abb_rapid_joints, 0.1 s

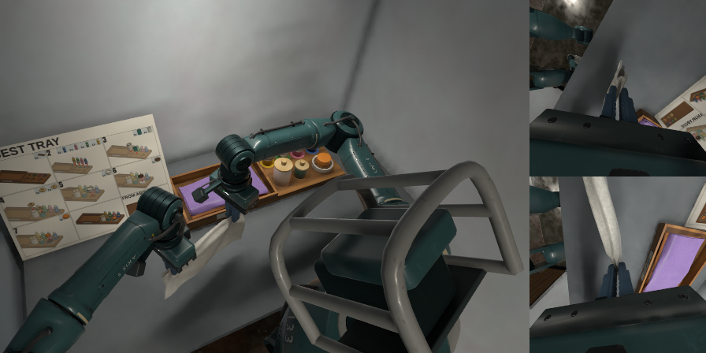R joints 97 36 -81 110 100 -100 -15, 404 -117 195, 0 0 -100, 100 -1 0, 6. L joints 108 27 -94 105 -74 90 -13, 406 68 193, 0 1 -100, 100 0 0, 7. Torso joints 333. Base. Camera 68 257 903, 38 -55 -74, -77 -64 8
T_ROB_R: MoveAbsJ [97.4,36.5,-81.1,110.0,100.3,-100.3,-14.6], vmax, fine, tool0;
T_ROB_R: g_MoveTo 5.8;
T_ROB_L: MoveAbsJ [108.3,27.4,-94.3,105.1,-73.5,90.3,-12.7], vmax, fine, tool0;
T_ROB_L: g_MoveTo 7.3;
Set_torso [333.1];
Set_base [0.0,0.0,0.0];

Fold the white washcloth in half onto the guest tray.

T_ROB_R: MoveAbsJ [97.4,36.5,-81.1,109.9,100.4,-100.3,-14.6], vmax, fine, tool0;
T_ROB_R: g_MoveTo 5.0;
T_ROB_L: MoveAbsJ [108.3,27.4,-94.3,105.1,-73.5,90.3,-12.8], vmax, fine, tool0;
T_ROB_L: g_MoveTo 6.3;
Set_base [16.4,1.2,-5.9];
